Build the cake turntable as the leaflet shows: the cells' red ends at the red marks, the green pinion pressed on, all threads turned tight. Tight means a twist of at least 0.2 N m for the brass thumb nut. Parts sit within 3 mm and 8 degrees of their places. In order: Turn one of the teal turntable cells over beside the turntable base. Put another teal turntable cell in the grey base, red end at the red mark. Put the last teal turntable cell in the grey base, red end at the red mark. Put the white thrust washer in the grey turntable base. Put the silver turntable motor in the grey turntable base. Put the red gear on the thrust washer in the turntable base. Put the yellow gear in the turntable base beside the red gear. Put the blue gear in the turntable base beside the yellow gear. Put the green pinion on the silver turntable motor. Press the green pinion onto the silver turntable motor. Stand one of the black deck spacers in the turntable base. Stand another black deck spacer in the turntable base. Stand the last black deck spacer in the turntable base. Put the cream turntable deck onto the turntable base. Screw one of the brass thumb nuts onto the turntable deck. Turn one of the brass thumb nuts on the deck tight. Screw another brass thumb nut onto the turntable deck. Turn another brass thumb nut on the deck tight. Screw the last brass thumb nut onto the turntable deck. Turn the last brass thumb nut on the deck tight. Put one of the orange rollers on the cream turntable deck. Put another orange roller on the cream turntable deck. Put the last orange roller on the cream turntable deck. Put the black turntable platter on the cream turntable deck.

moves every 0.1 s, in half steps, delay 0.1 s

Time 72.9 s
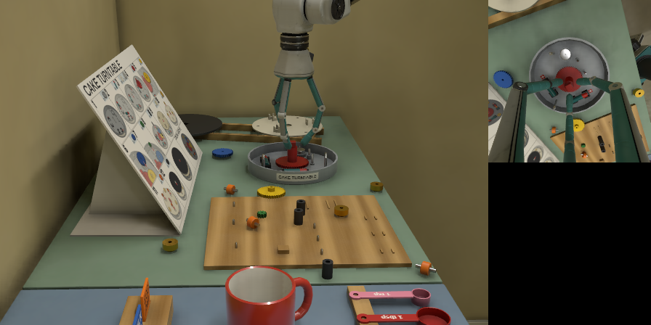C520 R532598551500600500553500416033t500477700i520511699m480511700e605505602

R498460487t500489500i509506500m491506500
R487444457499494502500t500488500i510506500m490506500
R476446424497484501500i507504500m493504500
R465460394493466500500
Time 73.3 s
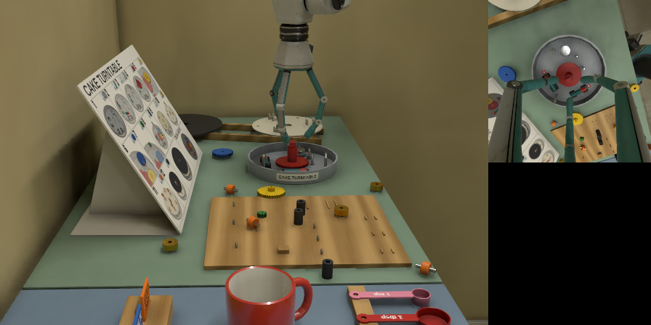C520 R530592547500600499555500416056t500465700i529517699m471517700e604505602

R460480379488450500500
R457494372485444502500
R459508376485446505500e411472450
R465538394490462505500e418478447
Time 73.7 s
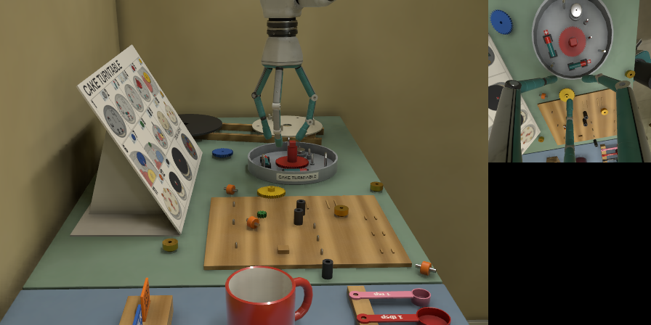C520 R523589527501600493575495434059t500464700i531518699m469518700e590500595

R474566416e427488448
R486578447e447502460
R493568472e469508474
R499542490
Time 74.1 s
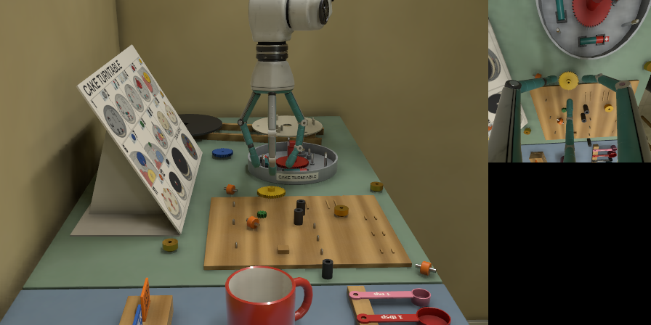C520 R518599513501600490583494445059t500464700i531518699m469518700e576497586

hold
hold
hold
R503496499500500500500
hold
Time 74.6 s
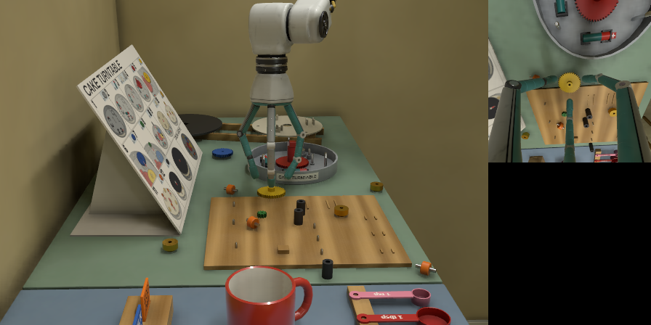C520 R518603512500599490583494445059t500464700i531518699m469518700e574498585

hold
R502510497
R503524495
R503534495
R503532495
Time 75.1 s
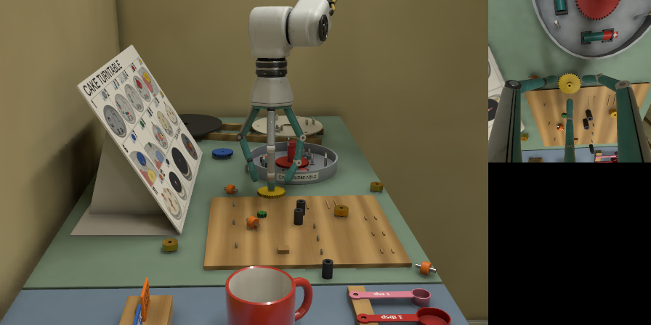C520 R518606512500599490583494445059t500464700i531518699m469518700e574498584

R502520497498500499500
R504510498
hold
hold
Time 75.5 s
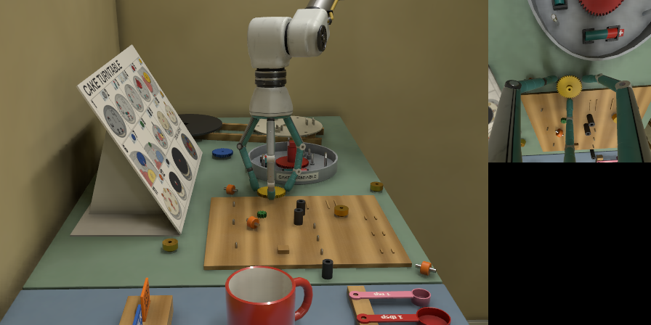C520 R518610511501599489583493445059t500464700i531518699m469518700e572499583

hold
R503498499t500505500i496498500m505497500
R503500499
Rt500505500i496498500m505497500
Rt500504500i496498500m503498500
Rt500504499i495497499m505497499
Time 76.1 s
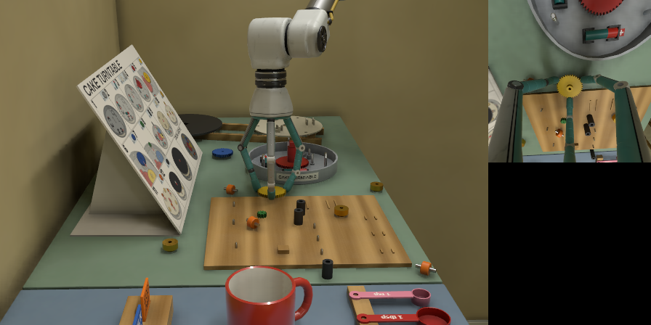C520 R518610511501599489583493445049t500469700i527516700m473516700e572499583

Rt500508498i490494498m511493497
Rt500511497i486492496m515491495
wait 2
R502486501
R499476506502504501500m513493497
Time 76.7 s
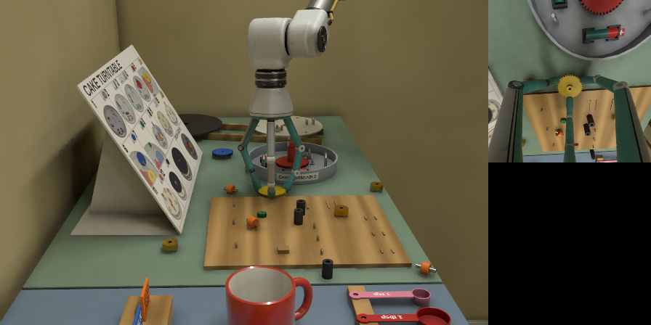C520 R518610511501599489583493445047t500470699i526516699m475515699e572499583

R494476513504520500500
R490482517507542497500i487490496m509495498
R490490517510560495500
R491494515512570496500e487494490
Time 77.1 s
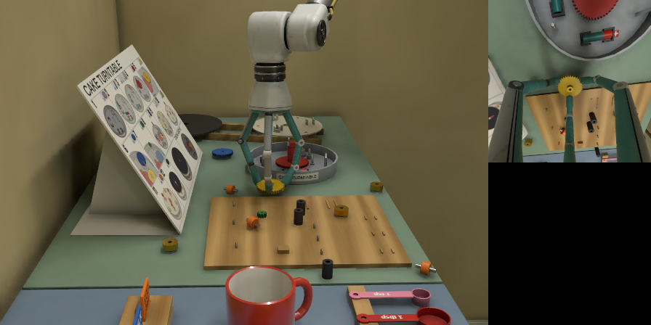C520 R517607513500600491577494437044t500471699i526516699m477513699e573499584

R491498518514568497500
R490500520513562498500
R491508518510542499500
R494516513i488490497m510496498
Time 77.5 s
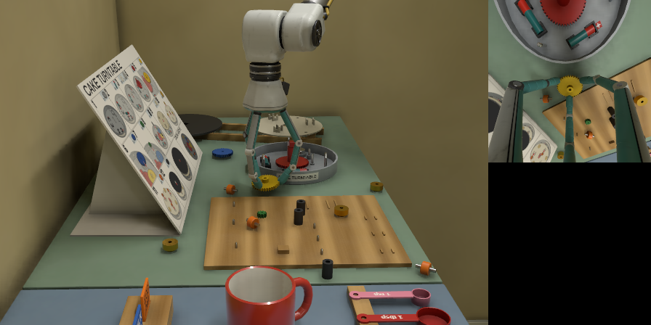C520 R515607517500600498547498412044t500471699i526515699m477513699e571498582

R498514508
hold
hold
hold
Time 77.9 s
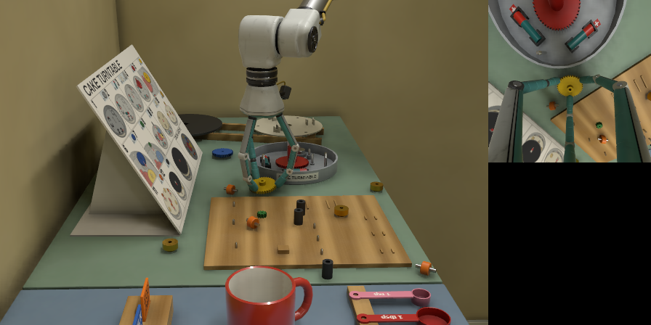C520 R514609519500600500538500408044t500471699i527515699m478513699e570499581

R504500498t500507498i490493497m507497498
Rt500502499i497497499m502499499
R504502498t500499500i501500500m499500500
R503498499t500499500i501501500m498501500
R503488499t500498500i501501500
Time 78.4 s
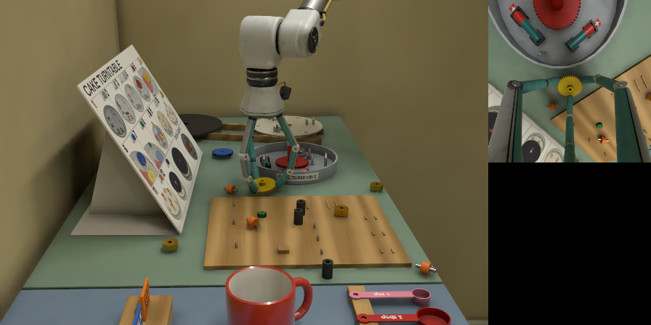C520 R514610519500600500539500408046t500470699i528515699m478513699e570499581

R503474499t500498500i502501500m498502500
R503462499t500494500i505503500m494504500
R504460500t500494500i505503500m491505500
R503470499t500495500
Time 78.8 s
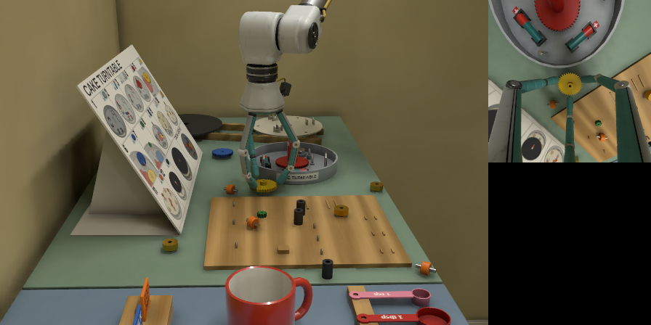C520 R514607519500600500539500408052t500467699i530517699m474516699e571498582

Rt500497501
hold
hold
R504510500
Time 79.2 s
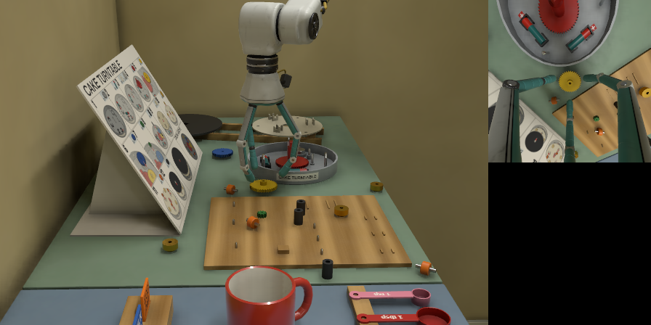C520 R514603519500600500539500408064t500461699i534519699m467519699e572498582

R507524500
R507536500
R506534499499500502500
R503522499
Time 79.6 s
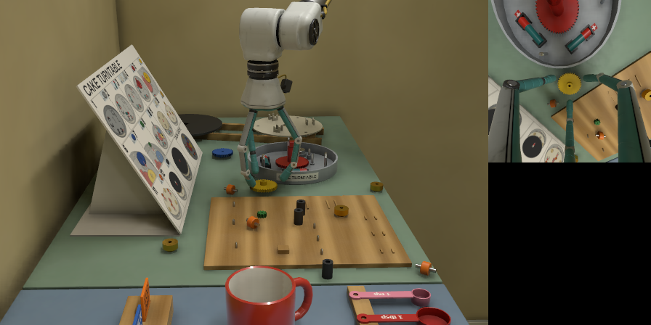C520 R514607519501600500539500408064t500461700i534519699m467519699e571499582

hold
hold
R503498499
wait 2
R503500499t500506500i495498501m504497501
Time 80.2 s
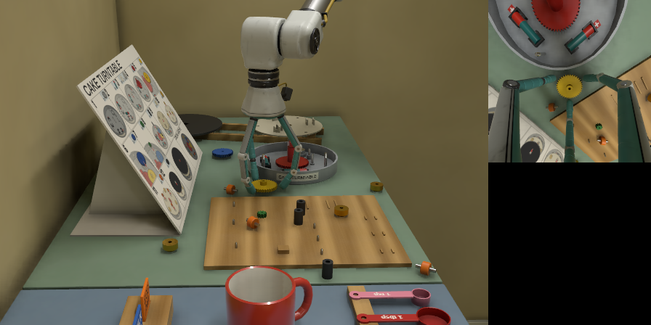C520 R514610519500600500539500408064t500461700i534519699m467519699e571500582

Rt500511500i491495501m508495501e498494499
R503500499t500504499i494497499m505497499
Rt500501500i499499500m501499500
Rt500503499i496498499m504498499
